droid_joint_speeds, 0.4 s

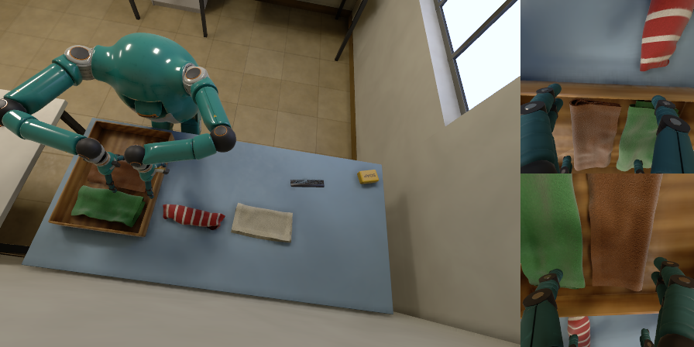R joints 115 48 -78 105 98 -87 -100, 454 -43 115, -1 -1 -100, -100 -2 1, 126, tips 0 -74 146, 12 73 146, -12 73 147. L joints 115 61 -82 112 -81 83 76, 455 113 115, 0 -1 -100, 100 0 0, 126, tips 0 74 146, 12 -73 147, -12 -73 146. Torso joints 411. Base. Camera 766 506 1117, -38 4 -92, -13 99 10

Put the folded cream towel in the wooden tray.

[0.00, 0.00, 0.00, 0.00, 0.00, 0.00, 0.00, 0.00, 0.000, 0.000, 0.000, 0.000, 0.000, 0.000, 0.000, 0.000, 0.000, 0.00, 0.00, 0.00, 0.00, 0.00, 0.00, 0.00, 0.00, 0.000, 0.000, 0.000, 0.000, 0.000, 0.000, 0.000, 0.000, 0.000, 0.000, 0.000, 0.028, 0.000]
